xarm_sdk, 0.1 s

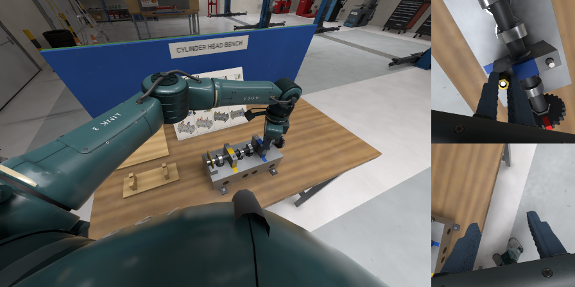R 376 -418 389, 28 -15 -95, -51 -86 -1, 58. L 488 -109 160, -1 -1 -100, 99 -10 0, 12. Base. Head 10 49. Camera 106 14 567, 65 12 -75, 18 -98 0
right.set_servo_cartesian([376.1, -417.6, 389.2, -179.3, -18.5, -30.8])
right.set_gripper_position(452)
left.set_servo_cartesian([487.5, -108.5, 160.0, -179.8, 0.6, 84.2])
left.set_gripper_position(94)
base.move(0.0, 0.0, 0.0)
head.move(10.1, 48.6)

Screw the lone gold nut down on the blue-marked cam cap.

right.set_servo_cartesian([376.3, -417.7, 389.1, -179.3, -18.5, -30.8])
left.set_servo_cartesian([487.7, -108.4, 159.8, -180.2, 0.5, 82.2])
left.set_gripper_position(0)
